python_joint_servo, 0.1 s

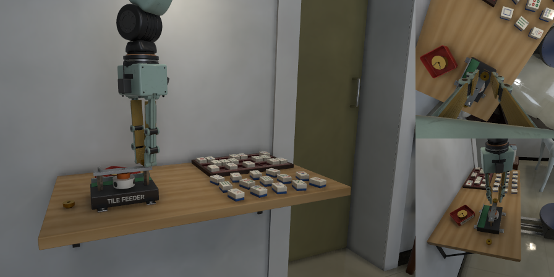R joints -39 58 89 0 34 -71, 705 551 117, 0 0 -100, -94 -35 0, 38. Torso joints 241. Camera -105 684 312, 92 -36 -18, -36 -93 0
arm.servo_j([-0.685, 1.004, 1.547, -0.003, 0.591, -1.243])
arm.gripper.move(0.038)
torso.move(0.241)

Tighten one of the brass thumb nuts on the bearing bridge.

arm.servo_j([-0.685, 1.004, 1.547, -0.003, 0.590, -1.583])
